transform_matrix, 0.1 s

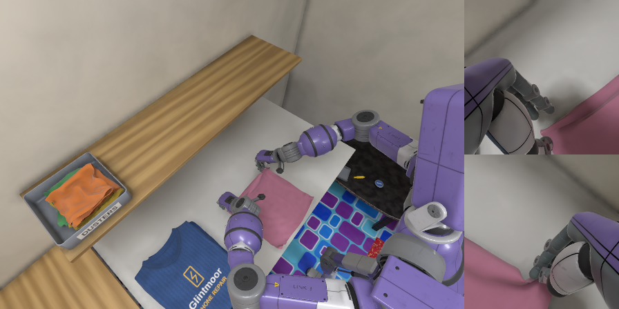R 575 -105 823, -3 3 -100, 100 9 -3, 0, tips 13 53 119, 22 50 124, 4 59 128, -13 49 121. L 564 132 821, -3 -3 -100, -100 7 3, 28, tips 10 -23 121, 26 -65 129, 3 -68 126, -13 -68 122. Base. Camera 304 435 1826, 36 -42 -83, -76 -65 0
right matrix: -0.093 0.995 -0.033 0.575 0.995 0.095 0.034 -0.105 0.037 -0.030 -0.999 0.823; gripper: 0.000; thumb: 0.013 0.053 0.119; index: 0.022 0.050 0.124; middle: 0.004 0.059 0.128; ring: -0.013 0.049 0.121
left matrix: -0.072 -0.997 -0.030 0.564 -0.997 0.073 -0.034 0.132 0.037 0.027 -0.999 0.821; gripper: 0.028; thumb: 0.010 -0.023 0.121; index: 0.026 -0.065 0.129; middle: 0.003 -0.068 0.126; ring: -0.013 -0.068 0.122
base: 0.000 0.000 0.000

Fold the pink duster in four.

right matrix: -0.094 0.995 -0.033 0.575 0.995 0.095 0.033 -0.105 0.036 -0.030 -0.999 0.823; thumb: 0.021 0.078 0.102; index: 0.019 0.031 0.113; middle: 0.005 0.041 0.118
left matrix: -0.072 -0.997 -0.029 0.562 -0.997 0.073 -0.034 0.129 0.036 0.027 -0.999 0.820; gripper: 0.032; thumb: 0.012 -0.024 0.122; index: 0.025 -0.070 0.128; middle: 0.004 -0.070 0.126; ring: -0.013 -0.070 0.121
